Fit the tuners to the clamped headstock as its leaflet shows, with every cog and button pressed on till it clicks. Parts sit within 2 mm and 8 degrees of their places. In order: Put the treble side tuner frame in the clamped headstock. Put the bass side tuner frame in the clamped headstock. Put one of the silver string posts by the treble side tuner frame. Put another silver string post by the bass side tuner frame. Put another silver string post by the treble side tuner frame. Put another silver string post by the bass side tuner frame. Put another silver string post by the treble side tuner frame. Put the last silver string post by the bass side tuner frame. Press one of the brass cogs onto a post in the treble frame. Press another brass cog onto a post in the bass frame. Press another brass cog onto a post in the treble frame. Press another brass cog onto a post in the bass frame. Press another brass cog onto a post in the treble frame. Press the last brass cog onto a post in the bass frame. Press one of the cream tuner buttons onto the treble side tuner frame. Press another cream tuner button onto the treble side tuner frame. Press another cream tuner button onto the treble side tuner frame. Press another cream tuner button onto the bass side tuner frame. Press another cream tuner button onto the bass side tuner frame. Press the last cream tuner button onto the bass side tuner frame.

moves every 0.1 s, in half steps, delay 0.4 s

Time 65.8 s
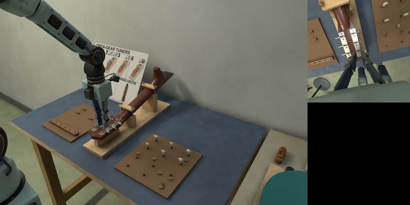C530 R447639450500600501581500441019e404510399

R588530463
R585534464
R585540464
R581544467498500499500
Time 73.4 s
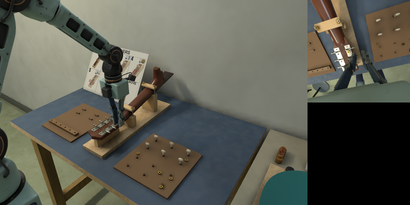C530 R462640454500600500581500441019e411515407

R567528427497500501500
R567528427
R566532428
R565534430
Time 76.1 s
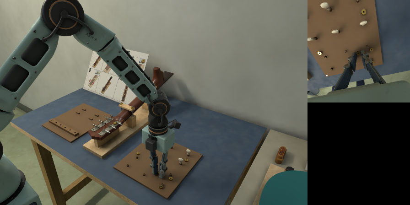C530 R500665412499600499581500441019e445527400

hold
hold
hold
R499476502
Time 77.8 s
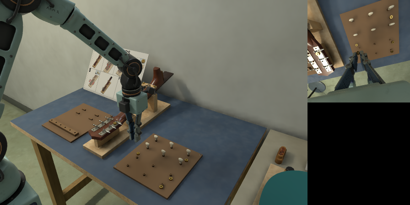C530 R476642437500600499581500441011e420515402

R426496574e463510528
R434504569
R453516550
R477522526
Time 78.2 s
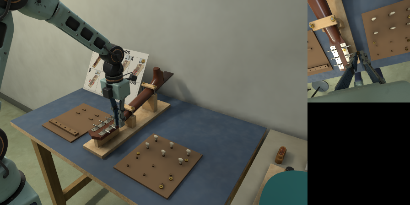C530 R460638454500600499581499442011e411514405

R492516511
hold
hold
hold
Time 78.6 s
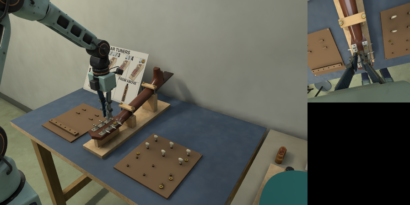C530 R446639469500600499581499441011e404517411

hold
hold
hold
R500508500
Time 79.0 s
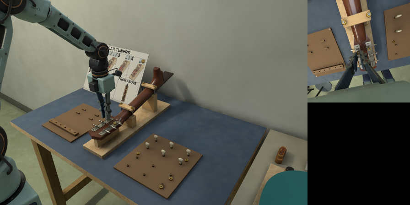C530 R445641470500600500581500442011e404518413

R501516498
R501518498
R500514500
R500512500
R500510500
R500506500
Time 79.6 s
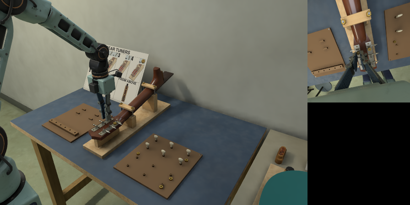C530 R445643470500600500581500442011e405518413

hold
hold
R500502500
R500500500500500500514
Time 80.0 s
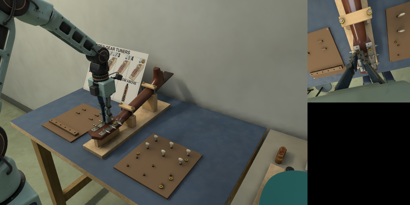C530 R445645470500600500581500442011e405519415

R500500500500500500508
hold
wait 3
R500496500
R501482498
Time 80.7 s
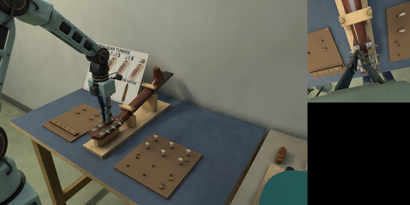C530 R445645470500600500581500442013e405519414

R506466492
R524468477
R546478457
R563492438
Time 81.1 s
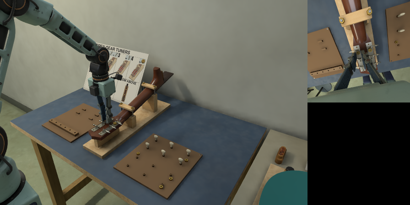C530 R445645470500600500581500442019e405519414

R574502426
R577510423
R580514423
R577516423
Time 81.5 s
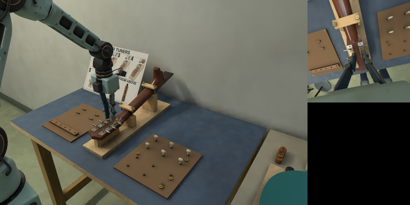C530 R452639463500600500581500442019e406516409

R576518425
R576520425e541510495
R577522423498502499500
R578526422
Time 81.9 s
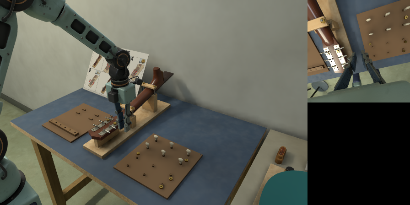C530 R469641446499600500581501442019e415514404

R575526427
R574530426
R575534424
R572538430
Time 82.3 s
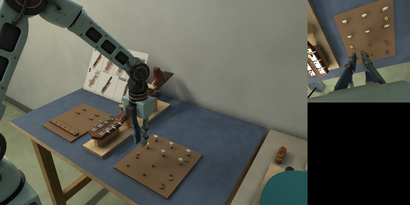C530 R486646429499600500581501441019e425516402

R564544436
R542542459
R520536479
R506520494
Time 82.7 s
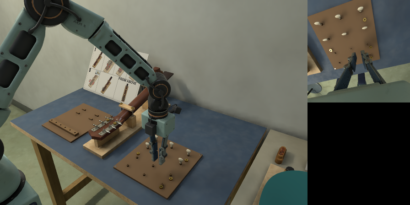C530 R502653412499600500581501441019e438521398

hold
R500500500
hold
hold
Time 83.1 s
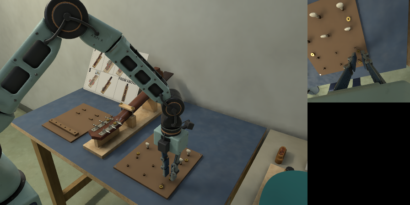C530 R510661404499600500581501441019e449528396

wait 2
R500510500
R499518502
R499518502499498502500
R502514501
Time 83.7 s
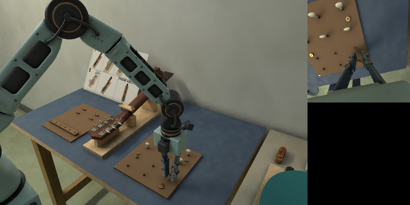C530 R510661404499600500581500441019e449528396

R500508500500500500500
hold
hold
hold
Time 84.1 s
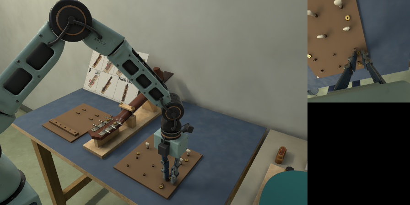C530 R510665405499600499581501442019e451530397

R500500500500500500481
hold
hold
hold
hold
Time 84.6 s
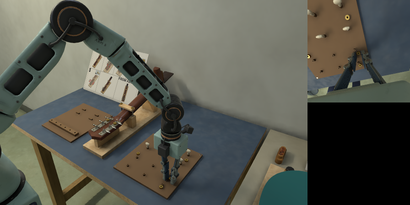C530 R510665405499600499581501441019e451531397

hold
hold
hold
R500478500
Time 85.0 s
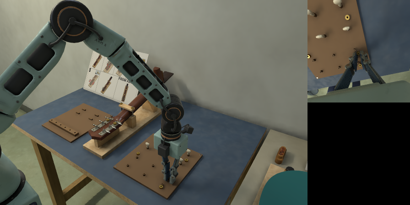C530 R510665405499600499581501441012e451531397

R495452504
R475438521e454464505
R454438539
R435444554
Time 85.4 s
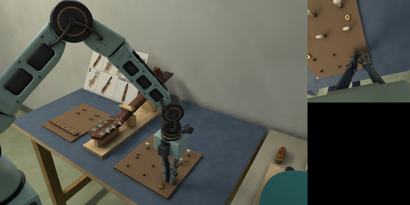C530 R510665405499600499581501441011e451531397

R427452561
R419460566
R418468567
R418472567
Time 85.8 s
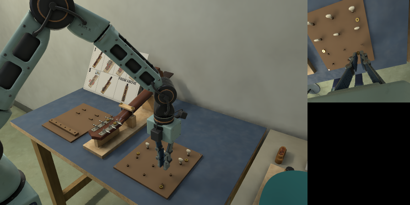C530 R503652411499600500581500441011e442523397

R417476569502500501500
R417478571
R417480569
R417484569
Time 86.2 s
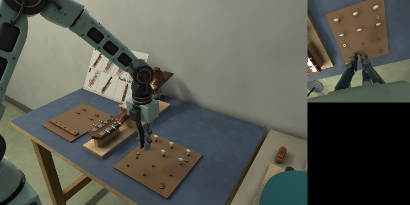C530 R485643425500600499581500441011e427515399

R417490569e454498514
R420496568
R426504562
R447514544
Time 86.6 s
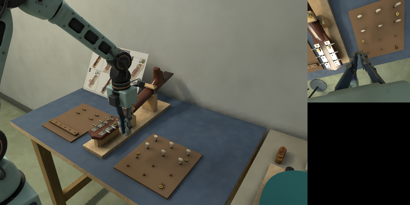C530 R467638440500600500581500441011e416511399

R473522522
R491516509
hold
hold
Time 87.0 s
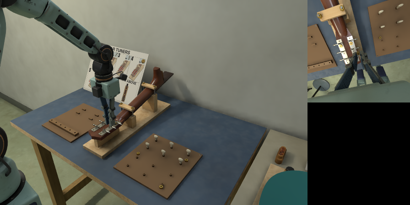C530 R450638455500600499581499441011e407512403

hold
hold
hold
hold
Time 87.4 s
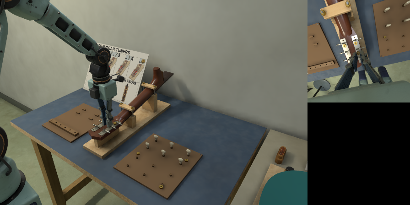C530 R448641456500600500581500441011e406513405

R500508500
R499518502
R499518502
R498514499
R498512499
R500510500
hold
